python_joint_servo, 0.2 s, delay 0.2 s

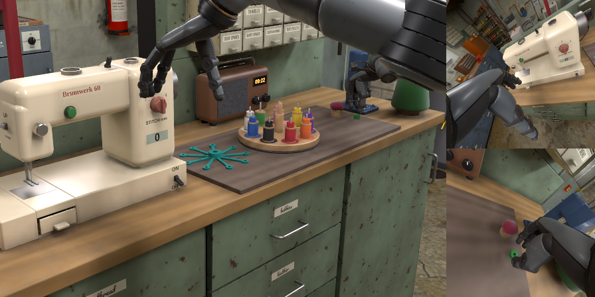R joints -10 87 -8 107 42 -62 79, 509 -567 52, 1 -3 -100, 67 -74 3, 30, tips 16 24 123, 26 70 125, 6 70 124, -13 40 66. L joints 74 108 -57 106 -88 69 -146, 528 355 295, 0 0 -100, -98 -21 0, 96, tips 17 13 122, 29 -106 123, 6 -107 125, -18 -107 121. Torso joints 642. Camera -10 1158 538, 47 -82 -34, -86 -50 1
right.servo_j([-0.171, 1.516, -0.143, 1.876, 0.729, -1.074, 1.375])
right.gripper.move(0.030)
right.move_thumb(0.016, 0.024, 0.123)
right.move_index(0.026, 0.070, 0.125)
right.move_middle(0.006, 0.070, 0.124)
right.move_ring(-0.013, 0.040, 0.066)
left.servo_j([1.289, 1.881, -0.992, 1.844, -1.541, 1.212, -2.555])
left.gripper.move(0.096)
left.move_thumb(0.017, 0.013, 0.122)
left.move_index(0.029, -0.106, 0.123)
left.move_middle(0.006, -0.107, 0.125)
left.move_ring(-0.018, -0.107, 0.121)
torso.move(0.642)

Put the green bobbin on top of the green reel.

right.servo_j([-0.151, 1.471, -0.192, 1.856, 0.681, -1.061, 1.393])
right.gripper.move(0.013)
right.move_thumb(0.017, 0.034, 0.123)
right.move_index(0.025, 0.060, 0.125)
right.move_middle(0.006, 0.061, 0.124)
